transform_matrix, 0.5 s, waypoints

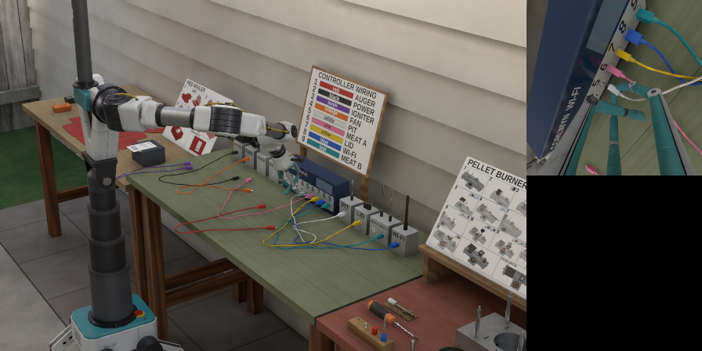R 670 -327 49, 47 1 -88, -88 -2 -47, 38, tips 0 53 154, 10 5 202, -10 5 201. Base. Camera -837 -2693 1330, 45 80 -40, 87 -50 0
matrix: 0.025 -0.883 0.470 0.670 -1.000 -0.023 0.010 -0.327 0.002 -0.470 -0.883 0.049; gripper: 0.038; thumb: 0.000 0.053 0.154; index: 0.010 0.005 0.202; middle: -0.010 0.005 0.201
base: 0.000 0.000 0.000

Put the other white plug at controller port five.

matrix: 0.028 -0.881 0.472 0.689 -1.000 -0.026 0.011 -0.325 0.003 -0.472 -0.881 0.052; gripper: 0.026; index: -0.006 0.004 0.196; middle: 0.007 0.003 0.196
